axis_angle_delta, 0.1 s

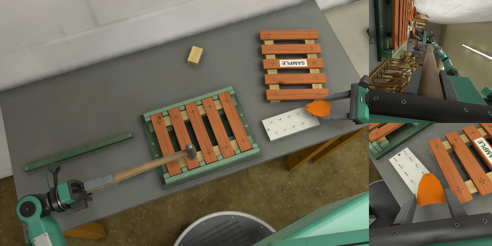R 362 -446 72, 42 52 -74, 79 -62 2, 55. L 437 224 146, -13 -99 9, 0 9 100, 32. Base. Camera 198 132 1060, 30 -16 -94, -45 -89 0

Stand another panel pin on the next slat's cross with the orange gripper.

right position: 0.4 3.9 1.0; rotation: 0.04 0.00 1.00 3.2; gripper: 4.5
left position: -0.1 0.0 0.1; rotation: -0.99 0.12 -0.01 1.6; gripper: 0.0
base: 0.0 0.0 0.0
